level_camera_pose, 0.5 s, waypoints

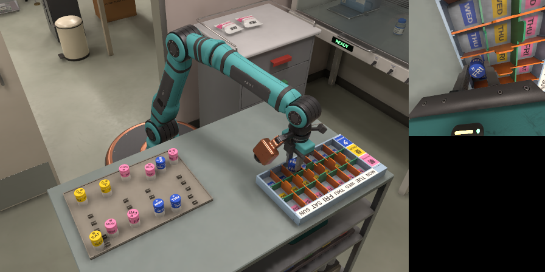R 290 933 929, 0 100 1, 53 0 -85, 33. Base. Camera 1869, -1 65 76, 100 2 0
R572733482500600501553500415033 B500500500

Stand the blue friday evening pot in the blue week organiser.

R573733482500600501553500415046
